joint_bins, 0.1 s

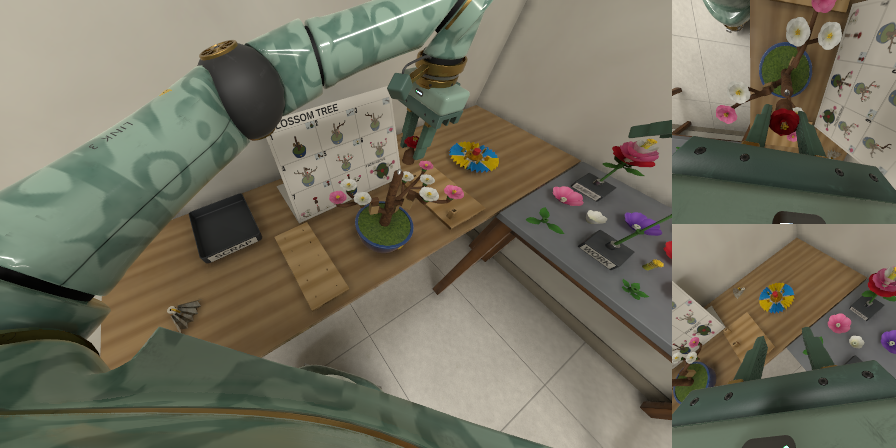R joints 97 67 -77 79 -106 61 -21, 657 -456 349, 73 19 -66, 25 -97 -1, 49. L joints 102 -5 -77 51 -140 127 141, 562 -38 310, 0 0 -100, 77 63 0, 33. Torso joints 297. Base. Head 14 54. Camera 153 17 583, 56 14 -81, 24 -97 0

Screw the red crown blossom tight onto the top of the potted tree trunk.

128 128 128 127 129 128 127 114 126 129 128 131 127 127 130 63 128 128 128 128 128 128
